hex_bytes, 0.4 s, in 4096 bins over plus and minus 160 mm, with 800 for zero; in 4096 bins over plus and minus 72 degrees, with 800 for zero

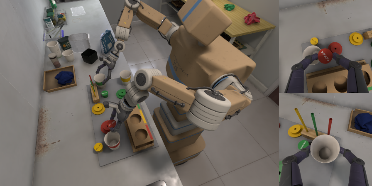R -248 684 685, -55 71 -44, -63 0 78, 67, tips 0 -44 146, 0 40 147. L -124 622 336, -49 87 -6, -14 -1 99, 35, tips 0 25 146, 0 -27 147. Base. Camera 1614, 0 77 64, 100 0 0

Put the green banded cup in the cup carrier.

8037FA8028008008009BF8008268018007B17F47AC5DA8F47E080084BD68800800800800800800800800800
